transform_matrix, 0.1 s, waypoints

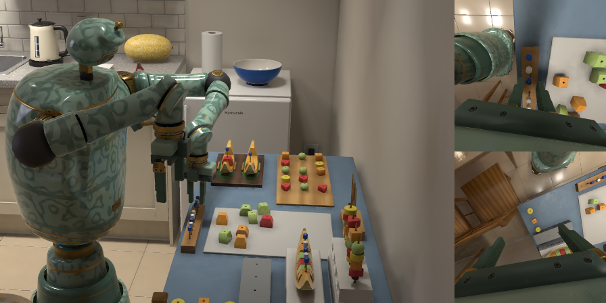R 454 -344 1130, 0 0 -100, 0 100 0, 110. L 373 104 877, -1 -1 -100, 100 -3 -1, 25. Base. Camera 901 -1559 1721, -23 90 -37, 97 25 1
right matrix: -1.000 -0.001 0.002 0.454 -0.001 1.000 -0.001 -0.344 -0.002 -0.001 -1.000 1.130; gripper: 0.110
left matrix: 0.034 0.999 -0.009 0.373 0.999 -0.034 -0.010 0.104 -0.010 -0.008 -1.000 0.877; gripper: 0.025
base: 0.000 0.000 0.000

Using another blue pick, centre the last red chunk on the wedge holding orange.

right matrix: -1.000 -0.001 0.000 0.454 -0.001 1.000 -0.001 -0.344 0.000 -0.001 -1.000 1.130
left matrix: 0.033 0.999 -0.009 0.373 0.999 -0.033 -0.010 0.105 -0.010 -0.008 -1.000 0.865
base: 0.000 0.000 0.001
